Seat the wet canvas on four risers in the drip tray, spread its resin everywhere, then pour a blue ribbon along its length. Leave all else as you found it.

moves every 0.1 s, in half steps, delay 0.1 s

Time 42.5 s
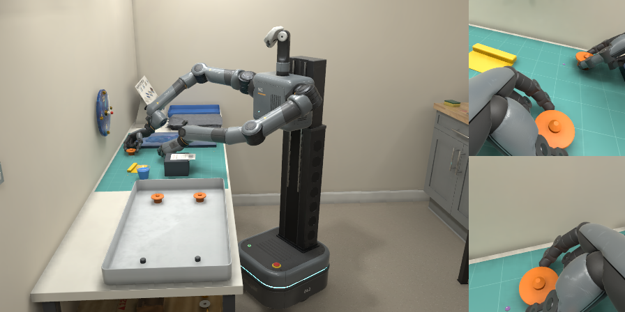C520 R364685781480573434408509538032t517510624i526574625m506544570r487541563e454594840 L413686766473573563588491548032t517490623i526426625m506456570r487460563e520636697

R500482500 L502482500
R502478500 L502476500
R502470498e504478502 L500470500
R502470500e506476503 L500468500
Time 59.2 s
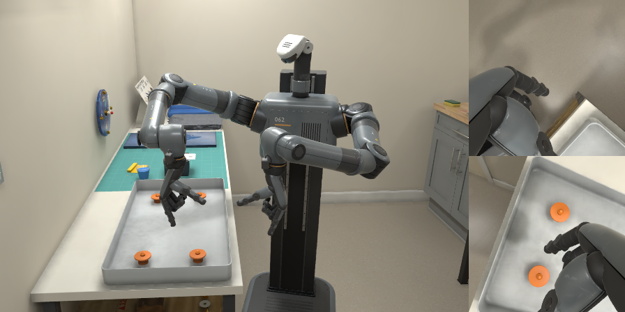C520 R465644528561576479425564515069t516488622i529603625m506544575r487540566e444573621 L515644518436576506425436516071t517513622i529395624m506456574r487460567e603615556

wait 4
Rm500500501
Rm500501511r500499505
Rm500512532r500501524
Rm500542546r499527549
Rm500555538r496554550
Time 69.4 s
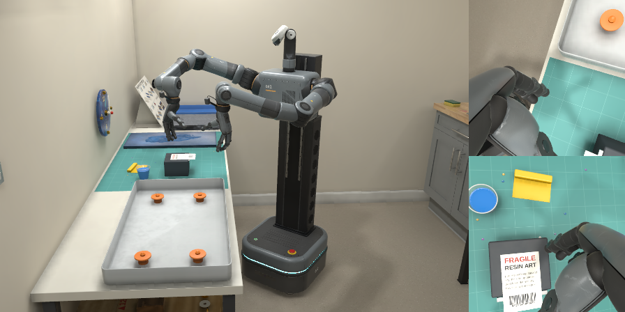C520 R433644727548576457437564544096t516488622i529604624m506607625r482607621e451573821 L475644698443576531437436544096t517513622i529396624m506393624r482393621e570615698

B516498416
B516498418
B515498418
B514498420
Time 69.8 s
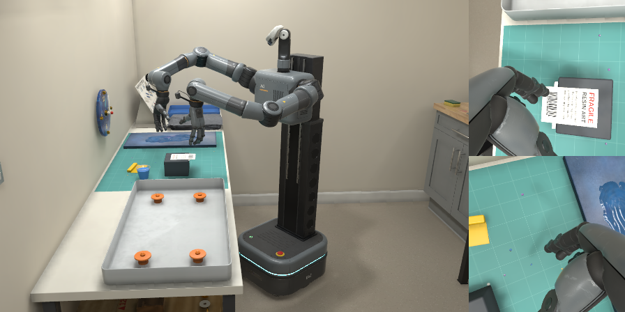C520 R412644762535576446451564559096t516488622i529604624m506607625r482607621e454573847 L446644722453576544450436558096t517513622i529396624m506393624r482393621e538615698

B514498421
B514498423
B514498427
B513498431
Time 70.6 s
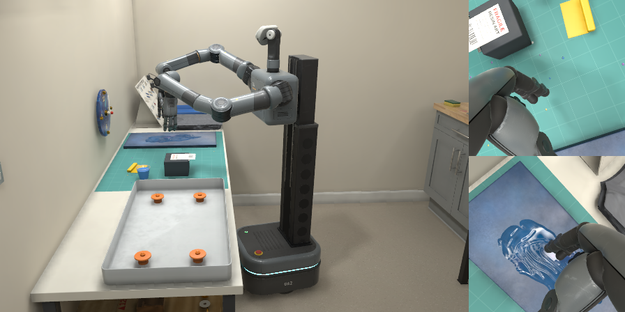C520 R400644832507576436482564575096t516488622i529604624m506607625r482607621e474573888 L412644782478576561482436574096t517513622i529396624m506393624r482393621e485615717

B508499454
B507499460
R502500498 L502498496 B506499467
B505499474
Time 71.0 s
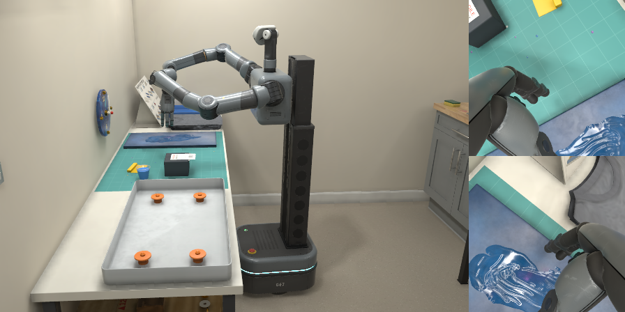C520 R402644852499576435492564576096t516488622i529604624m506607625r482607621e484573899 L407644801486576563492436576096t517513622i529396624m506393624r482393621e471615728

R500500498 B503499481
L500500498 B502499488
R500498496 L500500496
hold
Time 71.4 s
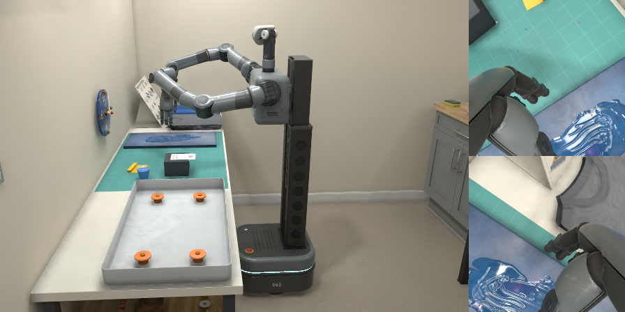C520 R404644859496576436496564577096t516488622i529604624m506607625r482607621e488573903 L406644808489576563496436577096t517513622i529396624m506393624r482393621e465615733

hold
hold
hold
B500500500
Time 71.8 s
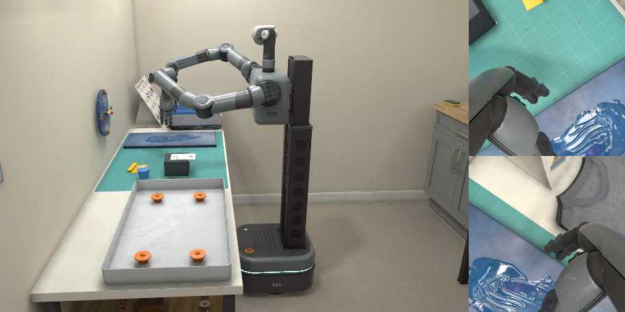C520 R404644859495576436496564577096t516488622i529604624m506607625r482607621e488573903 L406644807489576564496436576096t517513622i529396624m506393624r482393621e465615732

hold
hold
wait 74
R502514502 L502516502
R504534502 L504536504
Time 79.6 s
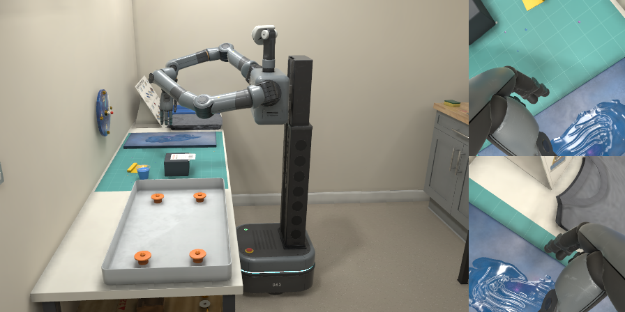C520 R404644859496576436496564577096t516488622i529604624m506607625r482607621e488573903 L406644807489576564496436576096t517513622i529396624m506393624r482393621e465615732

R506560503 L507560507
R509578505 L507578509
R511586507 L509590509
R511584507 L509586509
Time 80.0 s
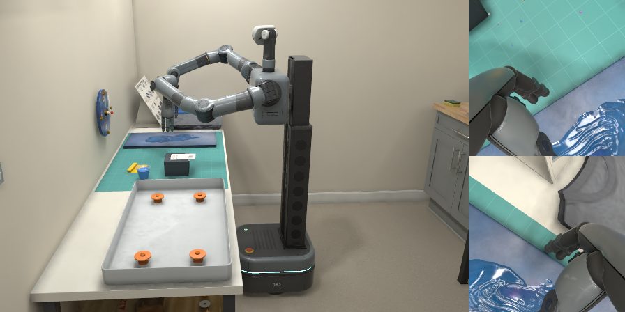C520 R405656860496576436496564577096t516488622i529604624m506607625r482607621e487577903 L408656809489576564496436576096t517513622i529396624m506393624r482393621e466621732

R508574503 L507576509
R506560499500500500500e485516494 L505564508e511532507
R502544498 L502548504
R502530496 L500536502
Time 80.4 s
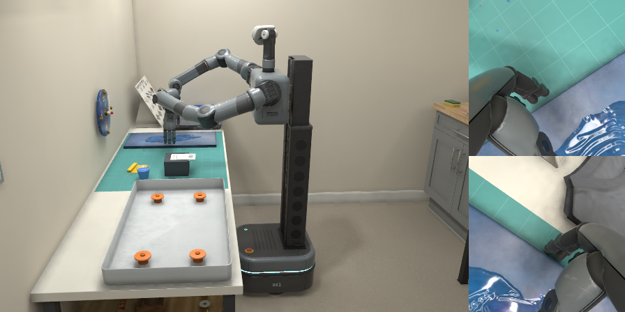C520 R407672861496576436496564576096t516488622i529604624m506607625r482607621e484582903 L409673811489576564496436576096t517513622i529396624m506393624r482393621e469628733

R502518498 L500520502
R500510500 L502510502
L502504500
hold
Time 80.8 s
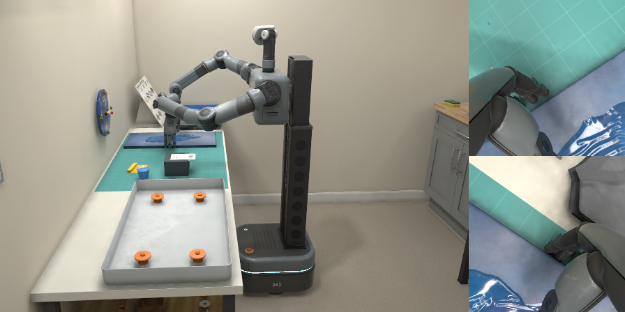C520 R407677860496576436496564576096t516488622i529604624m506607625r482607621e483584902 L409678811489576564496436576096t517513622i529396624m506393624r482393621e470631733

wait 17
Lm500498500
hold
hold
hold
R501500492 L499500508m500499500
R502500480 L498500520
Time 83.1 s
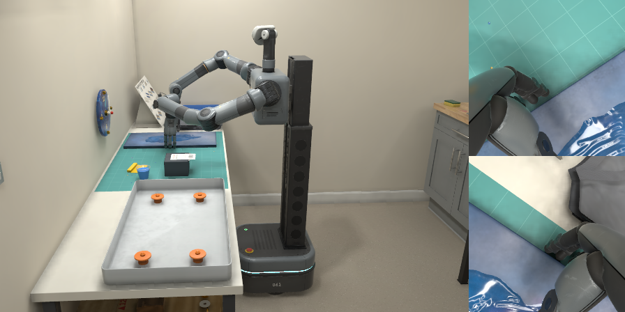C520 R407677860496576436496564577096t516488622i529604624m506607625r482607621e483584902 L409679811489576564496436576096t517513622i529396624m506393625r482393621e470631733

R501500474i500502499 L499500526
R501502472 L501500528
R501502472m500497501 L501502526m500502501
Rm500495501r500496502 L501502524m500504502
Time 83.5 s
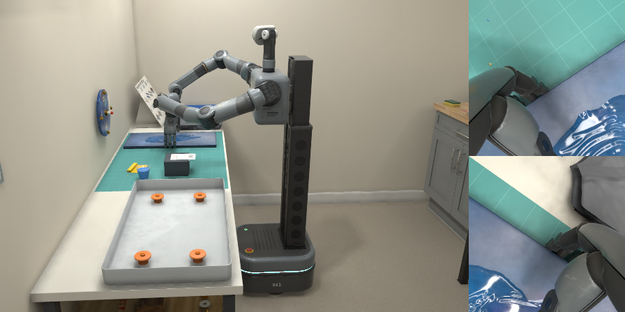C520 R407677858495577437496563577096t516488622i529608623m506611624r482609620e482583901 L409678814489578562495437578096t517513622i529392623m506389624r482390620e469629737

R499502476i500496502m500492502r501494502 L500502522506502501500i499505502m500506503r501506502
Ri499494502m500491502r501493503 L500504522i499506502m500508503r501508502
R499502476i499493503m500489503r501491503 L500504522i499507503m500510503r501509502
R499502476i499491503m500488503r501490503 L501504524i499508503m500511503r501510503
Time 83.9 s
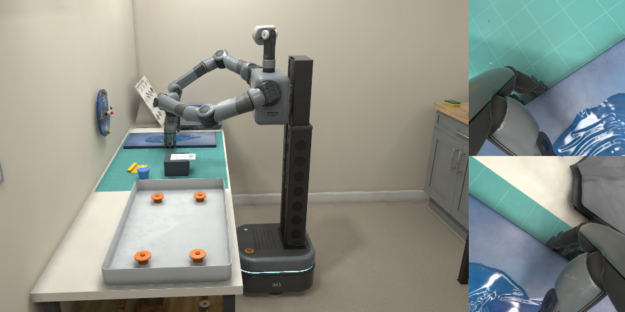C520 R407677857496579438496562579096t516487622i530612621m506614623r481612619e481583900 L409678815490579560495439579096t517513622i530389622m506387623r482388619e468628739

R499500476i499489504m500486503r501489503 L501500524i499509503m500512503r501510503
R499498474i499488504m500485503r501488504 L501498526i499510503m500513503r501511503
R499492474i499487505m500483504r501487504 L503492526i499510504m500514503r501512504
R499486474i499486505m500482504r501486504 L505484526i499511504m500515503r501513504
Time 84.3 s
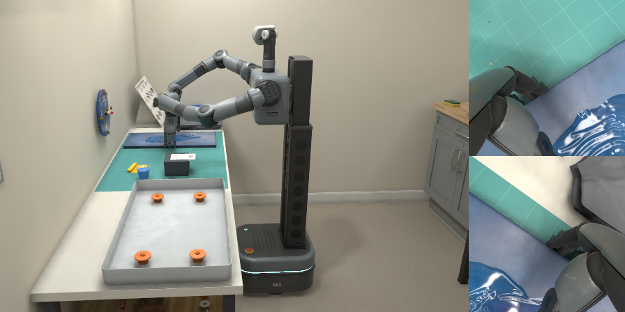C520 R407677857496579439496561579096t516487622i530612621m506614623r482612619e481583900 L408678815489580560495440580096t517513622i529391622m506387623r482389619e468628739

R499480472i498485505m500481504r501485504 L505478526m500516503r501514504
R501478472i498485505m500480503r501485504 L505476526i499512504m500517503
R501482472i498484505m500480503r501485504 L507482525i499513504m500518503r501515504
Rm500480503r501485504 L505488528m500518503r502516504
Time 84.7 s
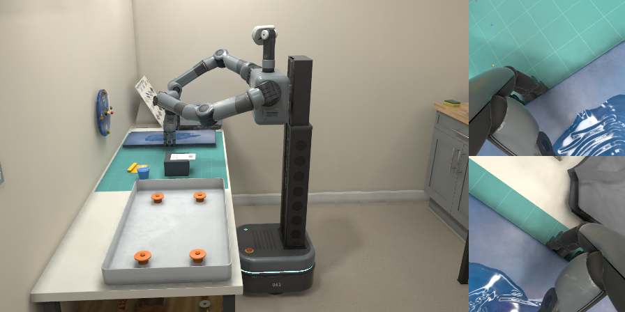C520 R407674857496579439496561579096t516487622i529610622m506612624r482610620e482581901 L408676814489580560496440580096t517513622i529391622m506388623r482389620e468627739

Ri498484505m500480503r501485504 Li499514504m500519503r502516504
Rm500480503r501485503 L505494530m500519503r502517504
Ri498484505m500479503r501485503 Li499514504m500520503
Li498515504m500520503r502517504
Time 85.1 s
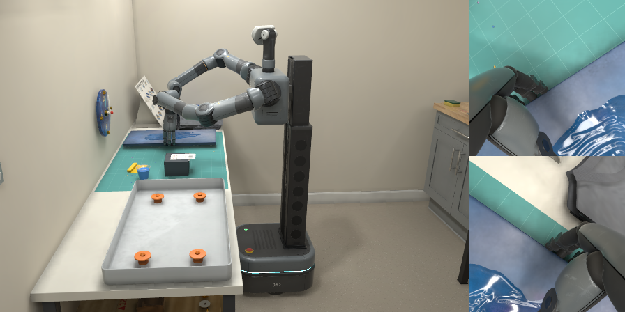C520 R407674857496579439496561579096t516488622i529608623m506610624r482608621e482581901 L408675814490580559496440580096t517513622i529392622m506389624r482390620e468626739

Rm500480502 Lm500521503r502518504
Li498515505m500521503
Lm500521502r502518504
Rm500480502 Lm500522502
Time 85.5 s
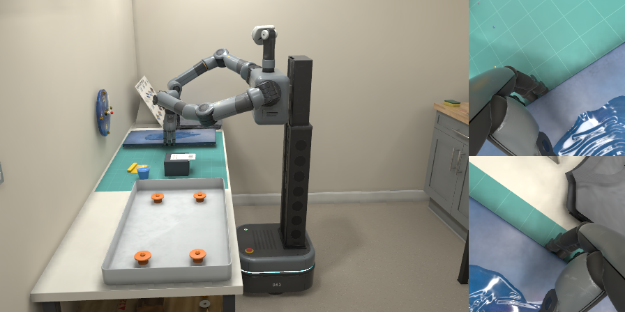C520 R407673858496580440496560580096t516488622i529606623m506608625r482607621e482581901 L408675814490580559496440580096t517513622i529393623m506391624r482392620e468626738

Ri498485504r501487503 Li498515504
hold
Rm500479501 Lr502518504
Lm500521502
Lm500521502
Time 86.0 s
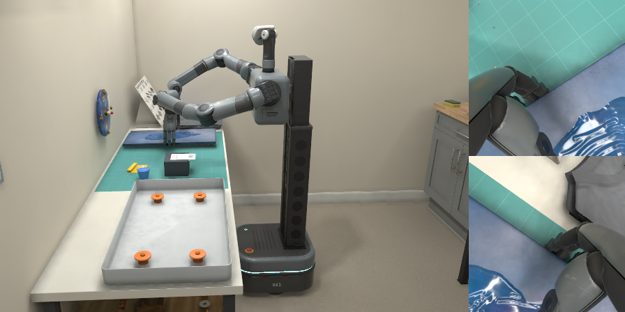C520 R407674858496580440496560580096t516488622i529606623m506608624r482607621e482581901 L408675814490580559496440580096t517513622i529394624m506392624r482393621e468626738

Lm500521502
hold
Rr501488503 Lm500521502r502516503
Rm500479502
hold
Li499513503
Li499512503
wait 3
Lm500521502r501515503
Rr501489503
Rm500478502 Li499511503
hold
Li499512503
Li499513503
hold
Ri498484504 Li499514503
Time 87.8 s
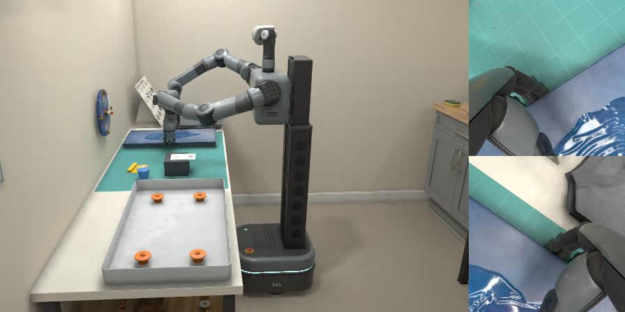C520 R407673858496580440496560580096t516488622i529606623m506608624r482607621e482581901 L408675814490580559496440580096t517513622i529395624m506393624r482394621e468626738

Li499515503r501514503
hold
hold
hold
hold
Rm500477502
hold
hold
Rr501489502 Lr501513503
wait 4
Rr501490502
hold
hold
R500494464m500477503r501490503 L508492533
R500492464 L508490533r501512503
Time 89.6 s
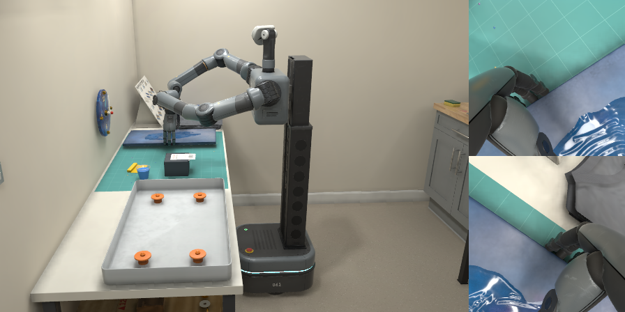C520 R407673858496580440496560580096t516488622i529606623m506607624r482606621e482581901 L408675814490580559495440580096t517513622i529395623m506393624r482393621e468626738

R500486464 L506484534
R502480464m500476502 L506476534
R500470466 L508466535
R498458466488496499500r501490502 L508456535514498502500
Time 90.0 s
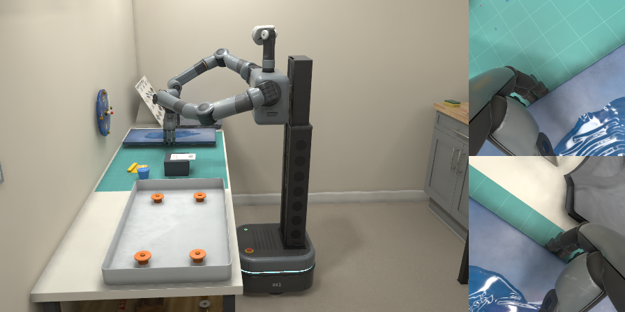C520 R407671858496580440496560580096t516488622i529606623m506608625r482607621e483580901 L408673814490580559495440580096t517513622i529395623m506393624r482393621e467625738

R497446468488494499500 L508444537514496502500
R493438471486490502500 L511434541512494501500
R491438475486488500500 L513434545512490501500
R488442479488484499500 L515440549514486502500
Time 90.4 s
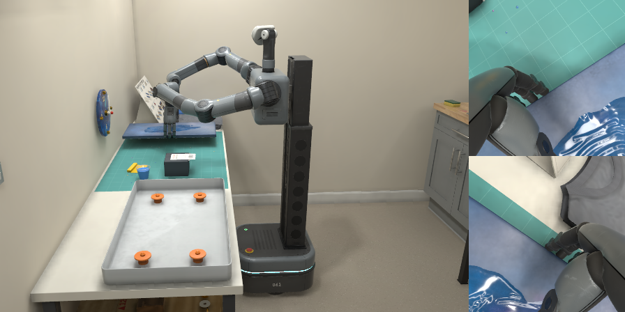C520 R406663859497580440494560580096t516488622i529606623m506608625r482607621e485578902 L408665814488580559493440580096t517513622i529395623m506393624r482393621e466621739

R486454479488482499500m500475501 L514452553514484502500
R486466479488480499500 L512462553512484503500e498482522
R486478479488480497500 L514474553512482503500e498482520
R486488479488480497500 L514484553515482504500e496480519
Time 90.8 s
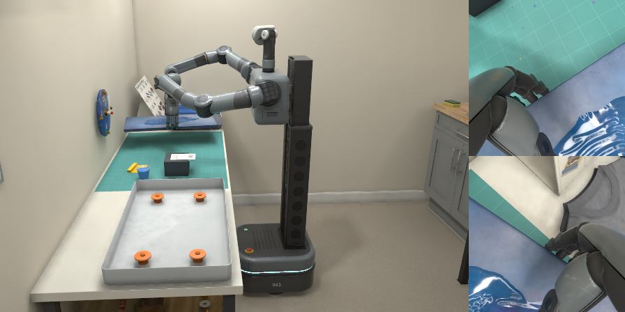C520 R402652862505580440484560579096t516488622i529606623m506608625r482607621e485577902 L410653819481580556483441579096t517513622i529395623m506392624r482393621e465616742

R487496477486478498500 L512492553515482504500e498484518
R491498477486480498500 L510494551513482505500m500522502r501512502e500490522
R493500477488482497500 L507496549513484505500e501492524
R497502474487484495500 L507496546513486505500e500492520
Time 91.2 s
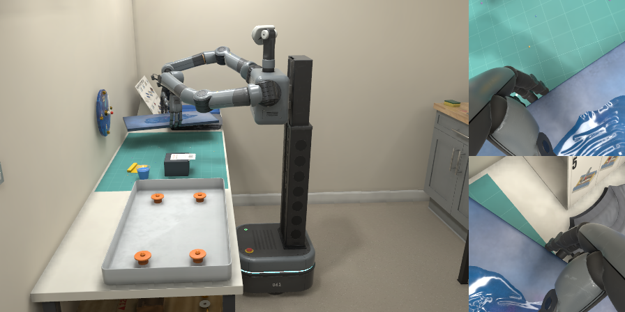C520 R398650865513580441473560575096t516488622i529606623m506608624r482607621e483578900 L413652824472580553473440576096t517513622i529394623m506392624r482393621e464612746

R501502470487488495500m500475501 L502494540513490505500e502494514
R502500468 L500496536513494505500r501512503e501496512
R506500465489496495500 L498494532513496505500e502496504
hold
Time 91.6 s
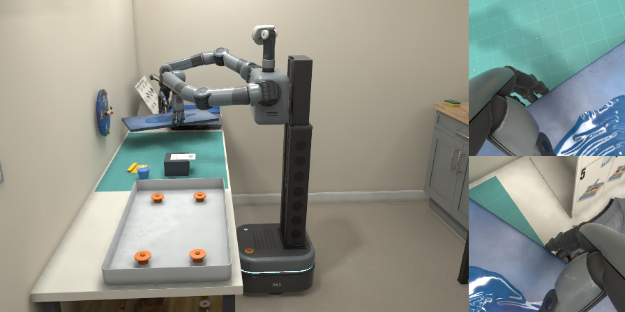C520 R396650867518580442467560573096t516488622i529606623m506608624r482607621e481579899 L414652827469580551467441573096t517513622i529394623m506392624r482393621e464609748

hold
R510500463487498495500r501490503 Lm500523502
Lr501512503
hold
R510502465
hold
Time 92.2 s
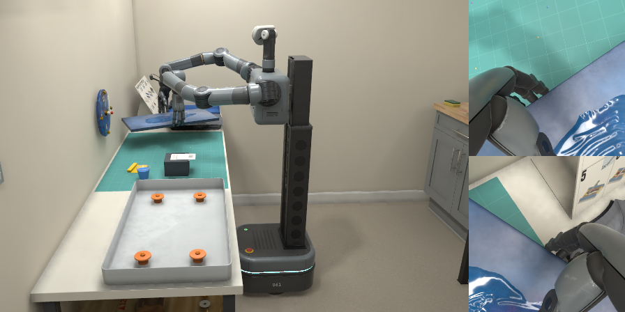C520 R396650867518580443467560573096t516488622i529606623m506608624r482607621e481579899 L414652827469580550466441573096t517513622i529394623m506392624r482393621e464608749

hold
Rm500474501
hold
hold
hold
Lm500524502
Lr501511503
hold
hold
Rr501489502
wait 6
Lm500525502 B497500504
Rm500474502r501490503 B488500513
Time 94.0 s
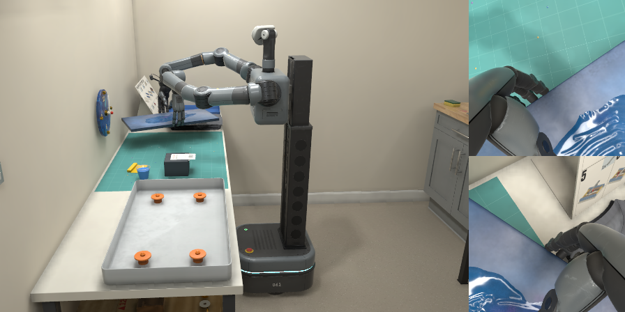C520 R396650867518580443466560573096t516488622i529606624m506607624r482607621e481579899 L414652827469580550466441573096t517513622i529394623m506392624r482393621e464608749

B476499527
R518496460 L502492522 B464499542
B454498553
R519494458 L500492520 B446497561
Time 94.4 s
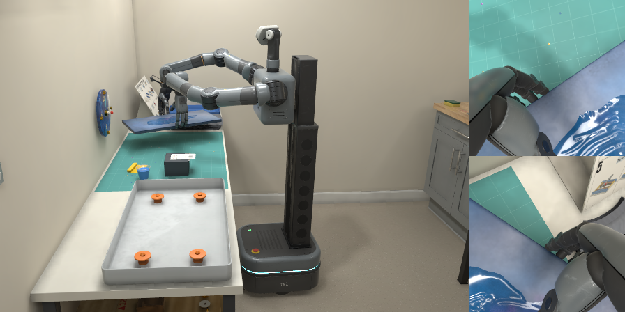C520 R398651860522580443463560571096t516488622i529606623m506608624r482607621e483579894 L419653821466581549462441571096t517513622i529394623m506392624r482393621e477608743

L496494523513498509500 B441496567
B437496570
R519502468 B435496571
B436496570
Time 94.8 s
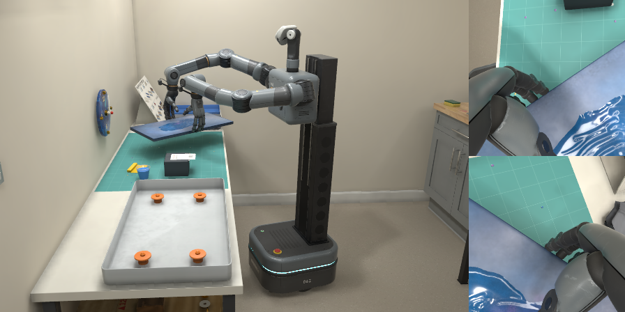C520 R416650827533580450448560561096t516488622i529606623m506608624r482607621e490579881 L445652794456580540448440561096t517513622i529394623m506392624r482393621e514609732

B439496568
B444496561
Lm500526502 B452497552
Rr501489502 B462498540
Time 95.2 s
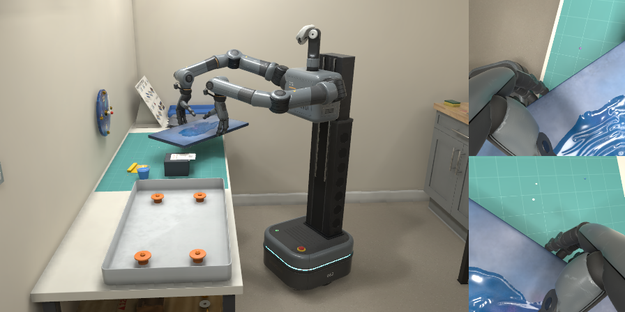C520 R440650802543580458437560549096t516488622i529606624m506608624r482607621e500579870 L475652775448580530436440549096t517513622i529394623m506392624r482393621e555609729

R522506477 L476498523 B473499528
Rm500473501 B484499516
R524506479 L474498521 B495499507
L476498521 B504499509
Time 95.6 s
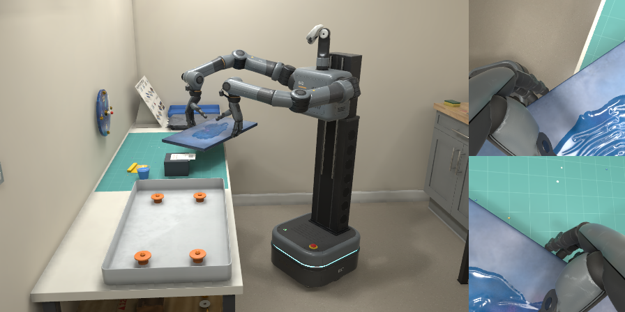C520 R452650793546580462432560543096t516488622i529606624m506608624r482607621e506579866 L490652770445580525432440542096t517513622i529394623m506392624r482393621e574609731

B509499519
R527504469 L479498514 B513500534
Lm500526501 B517500546
B522501555
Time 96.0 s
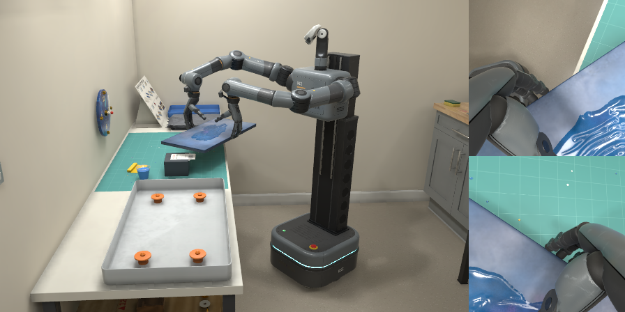C520 R450650785548580464431560540096t516488622i529606624m506607624r482607621e502579860 L488652763445580522430441540096t517513622i529394623m506392624r482393621e575609727

R531502472r501490503 B525501562
Rm500473502 L479498514 B528501570
R534502476 B530502575
R536500478 B533502581
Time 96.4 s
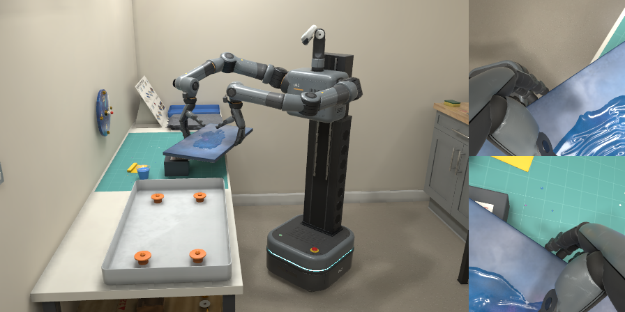C520 R451650754553580471426560530096t516488622i529606624m506607624r482607621e489579831 L492652738442580514425441529096t517513622i529394623m506392624r482393621e584609713

B534503584
B534503584
B534503584
Lm500526502 B533503580
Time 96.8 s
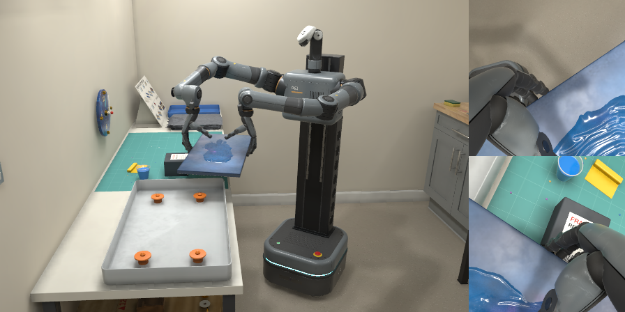C520 R462650700559580486421560509096t516488622i529606623m506608624r482607621e479579789 L506652695440580499420440509096t517513622i529394623m506393624r482393621e600609697

B532503575
Lr501511502 B529503569
Rm500472501 B526502561
B523502553
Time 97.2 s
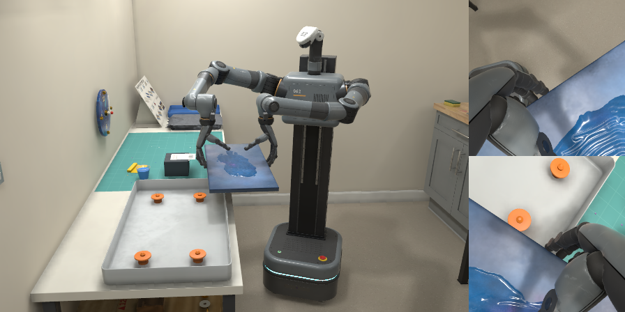C520 R484650657560580500420560491096t516488622i529606624m506608624r482607621e480579748 L527652662442580485420440490096t517513622i529394623m506393624r482393621e618609685

B520502543
R535500508 L470494505m500527501 B515501533
B510501521
Rr501489502 Lm500527502 B505501511
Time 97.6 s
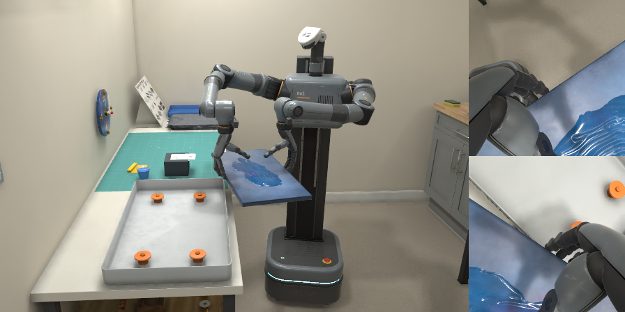C520 R502650634559580508422560480096t516488622i529606624m506608624r482607621e485579723 L544652645444580478422440479096t517513622i529394623m506393624r482393621e630609680

R533500510 L468492505 B504501502
B508501495
Lr501510503 B517501490
B526501485
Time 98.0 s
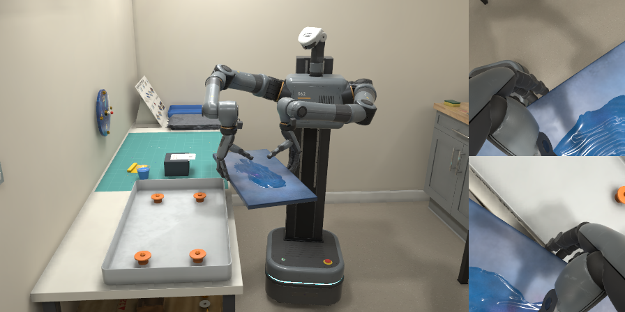C520 R503650631559580509423560478096t516488622i529606624m506607624r482607621e485579719 L546651642445580476423440478096t517513622i529394623m506393624r482393621e631609678

B535500479
R536504500 B543500473
R535502504r501490503 L470498499 B550499470
L470498501497502512500 B555499467
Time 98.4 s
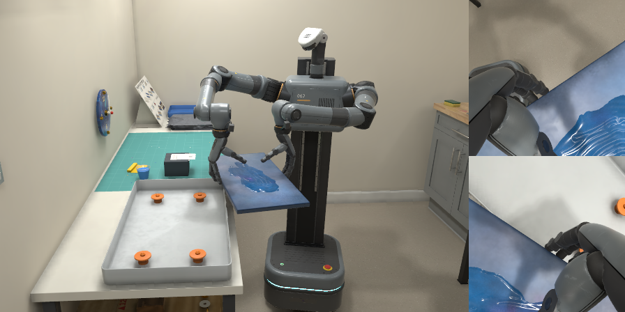C520 R497650622560580506422560481096t516488622i529606624m506607624r482607621e481579710 L539652632444580479422440481096t517513622i529394623m506392624r482393621e625609662

R536504502 B559498465
R536504500 L472496499 B562498464
Rm500472502 B564498464
B565497464
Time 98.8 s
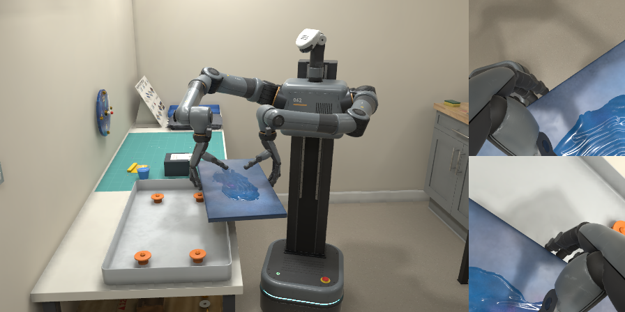C520 R477650606560580500421560489096t516488622i529606624m506607624r482607621e472579697 L521652611442580485420441489096t517513622i529394623m506392624r482393621e610608636

L472496505498500514500 B563497464
Lm500528501 B561497466
B558498470
B553498473
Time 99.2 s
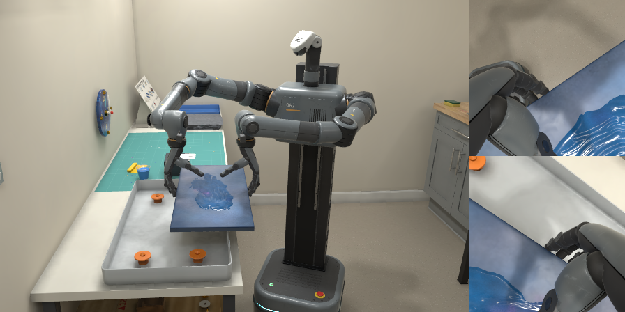C520 R455650592560580494420560498096t516488622i529606624m506607624r482607621e460579683 L499652593441580491420441497096t517513622i529394623m506392624r482393621e591608608

B548498476
L477494509 B540498480
B532499485
R542498495 Lr501510502 B524499490
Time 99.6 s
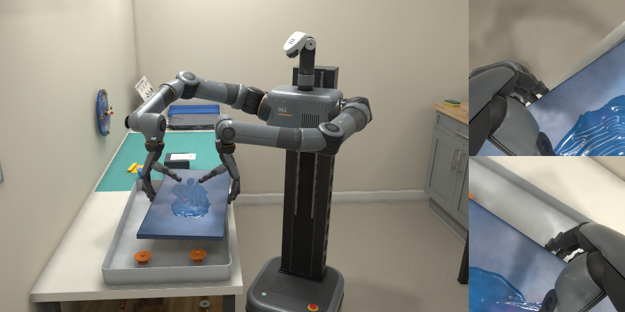C520 R438651583559580490420560504096t516488622i529606624m506607625r482607621e450579673 L482652580441580496420441504096t517513622i529394623m506393624r482393621e575608588

B515499494
Rm500471501 B506499498
hold
R540498496
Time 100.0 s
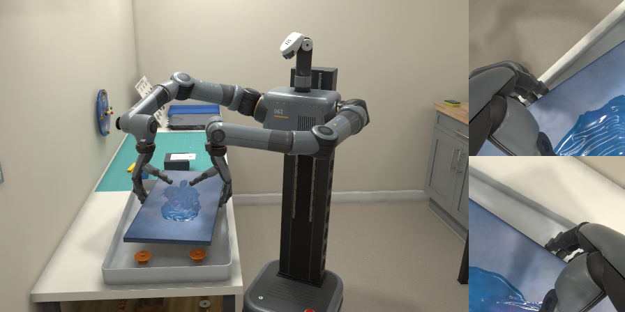C520 R433651579559580488420560506096t516488622i529606624m506607624r482607621e447579669 L477652575441580497420441506096t517513622i529394623m506393624r482393621e570608581

hold
hold
hold
Lm500528502 B500500500
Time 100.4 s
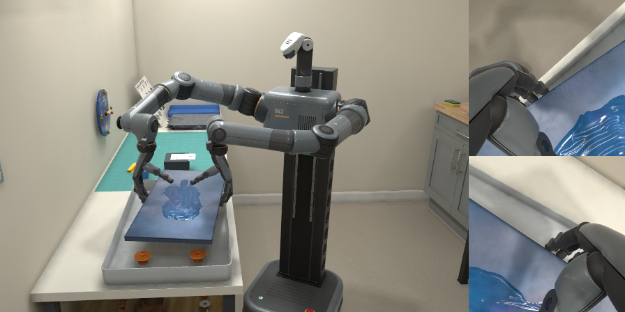C520 R434650579559580488420560506096t516488622i529606624m506607624r482607621e447579669 L478652576440580497420441506096t517513622i529394623m506393624r482393621e570608581

Lr501509502
hold
hold
hold
